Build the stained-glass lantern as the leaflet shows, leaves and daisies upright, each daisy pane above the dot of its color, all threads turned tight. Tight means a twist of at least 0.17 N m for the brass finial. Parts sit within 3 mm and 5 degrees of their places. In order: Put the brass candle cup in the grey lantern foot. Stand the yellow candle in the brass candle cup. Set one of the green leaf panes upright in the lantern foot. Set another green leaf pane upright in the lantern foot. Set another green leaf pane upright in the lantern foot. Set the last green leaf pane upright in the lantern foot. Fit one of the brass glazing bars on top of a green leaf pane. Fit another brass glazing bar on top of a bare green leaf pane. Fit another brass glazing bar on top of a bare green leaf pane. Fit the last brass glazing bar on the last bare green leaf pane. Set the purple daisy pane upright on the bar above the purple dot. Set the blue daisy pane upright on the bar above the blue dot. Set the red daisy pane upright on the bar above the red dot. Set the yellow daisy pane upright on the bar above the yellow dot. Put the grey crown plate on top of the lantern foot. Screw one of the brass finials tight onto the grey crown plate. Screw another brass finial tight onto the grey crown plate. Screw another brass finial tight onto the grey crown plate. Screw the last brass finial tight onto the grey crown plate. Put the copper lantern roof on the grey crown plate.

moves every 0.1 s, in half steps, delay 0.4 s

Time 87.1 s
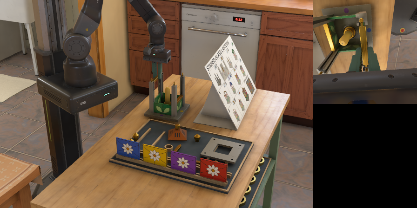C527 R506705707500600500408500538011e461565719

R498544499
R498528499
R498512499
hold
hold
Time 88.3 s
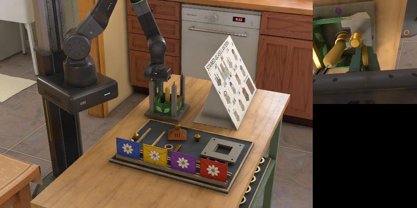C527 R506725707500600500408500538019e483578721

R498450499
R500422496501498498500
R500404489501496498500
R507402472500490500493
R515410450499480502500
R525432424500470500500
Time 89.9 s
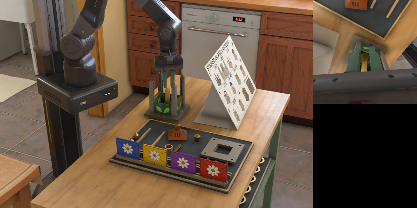C527 R518698666500600501401500483017e468570700

R533542395498456499500
R533544395498456499500
R533544395499456497500
R533544395501458498500
R533542395500458500500
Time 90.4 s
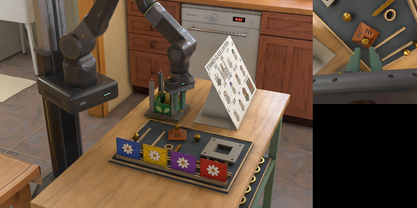C527 R528708637499600500417500444017e481583681

R530542402498460499500
R524538417498466499500
R516538442498476499500
R509542471498488499500
R503534493498496499500
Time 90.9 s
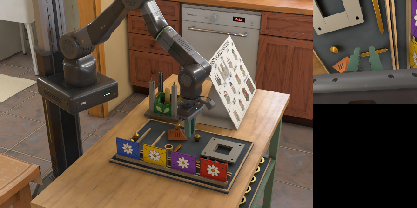C527 R537721608499600501445501416017e491603662

R500514500
hold
hold
hold
hold
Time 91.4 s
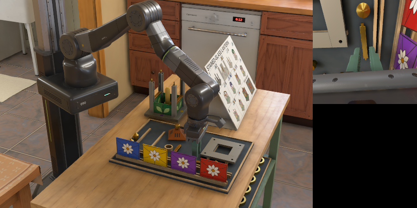C527 R541732594499600500462500407017e495618653

hold
hold
R497498503
hold
R499498502
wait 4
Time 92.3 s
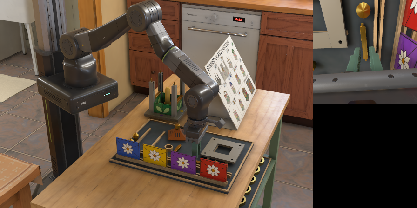C527 R541732594500600500462500408017e495618654

hold
hold
R497516501
R497534501
R497538501
R499528502501500498483
R499516502
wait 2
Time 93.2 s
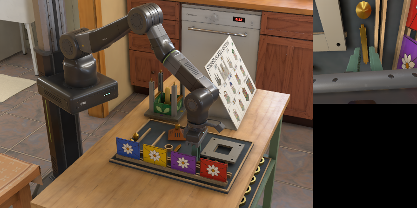C527 R540737594499600500462500408017e496620653

hold
hold
R497492501
R496470509
R491446524
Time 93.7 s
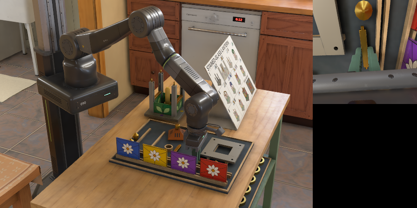C527 R541740595500600500462500408011e496623652

R480438557
R470442587
R465446606
R461448611
R461448611
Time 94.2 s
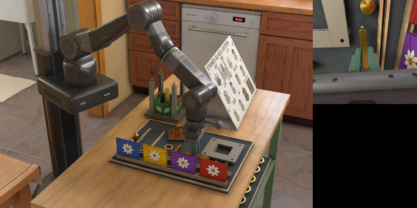C527 R539732598500600500462500408011e495617654

R462446612
R462446612
R461446611
R461448611
R462448612
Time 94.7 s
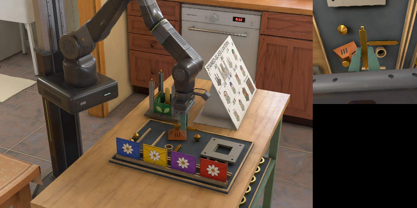C527 R530718626501600500462500408011e488594671

R462446612
R461446609
R461446609
R464450608
R468458593
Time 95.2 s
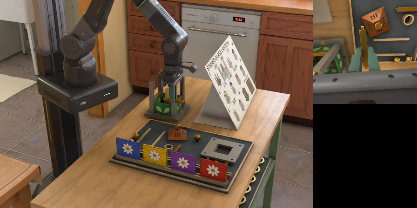C527 R521704657500600500462500408011e476576691

R474472571
R486500542
R495524519
R500524504
R500508500
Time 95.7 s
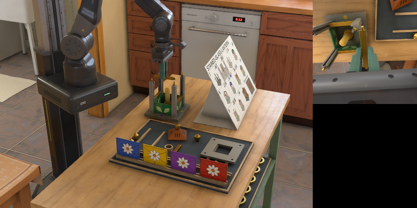C527 R511692684500600500462500408011e457564709

hold
hold
hold
hold
hold
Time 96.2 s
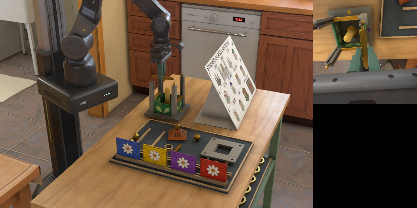C527 R511695688500600500462500408011e458564711

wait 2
R498514499
R498528499
R498532499
R498528499500502500500
R496534499
R498544499
R498560499
R498570499
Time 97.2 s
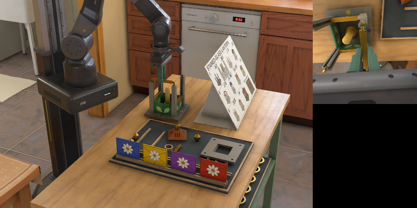C527 R511700688500600500462500408011e462566710

R498570499
R498564499
R497546501
R497528501
hold
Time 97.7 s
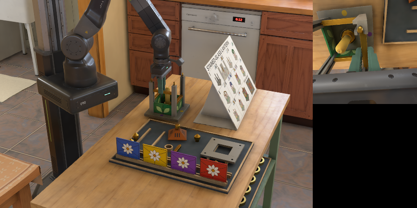C527 R510714688500600500461500408011e475573708

R498502499
hold
hold
R498500499500500500513
hold
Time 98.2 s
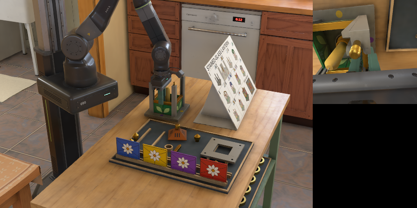C527 R511725688500600500461500408011e485579707

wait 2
R498494499
R497468497500498500500
R500442489500494500500
R502440467499482502500
R504458441500468504497
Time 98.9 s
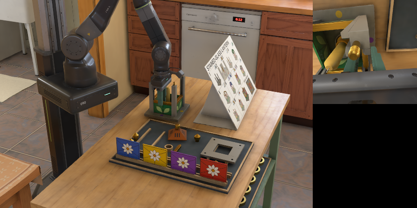C527 R511725688500600500461500408024e485579707

R508486413502454505500
R511508395502442507500
R514518383499436508500
R513520380497434507500
R513520380496434505500
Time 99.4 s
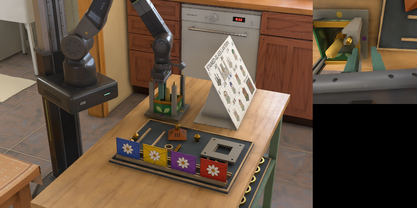C527 R511714678498600501478500402024e477574701

R513520378496434505500
R513520378495434507500
R513522378493434506500
R514520381493436506500
R515520386494438504500
